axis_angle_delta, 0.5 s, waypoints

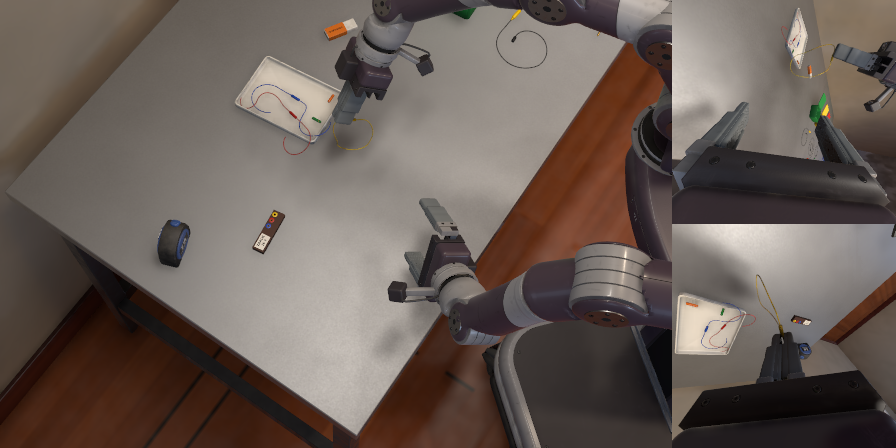R 519 -411 168, 45 28 -85, -2 95 30, 4. L 444 -192 128, 7 -87 -49, -32 -48 82, 94. Camera 726 368 1590, -9 -38 -92, -97 24 0

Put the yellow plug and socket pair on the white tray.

right position: 2.4 -11.5 -4.0; rotation: -0.20 0.23 -0.95 32.0; gripper: 0.0
left position: 0.0 0.2 -0.1; rotation: 0.40 0.74 -0.54 0.2
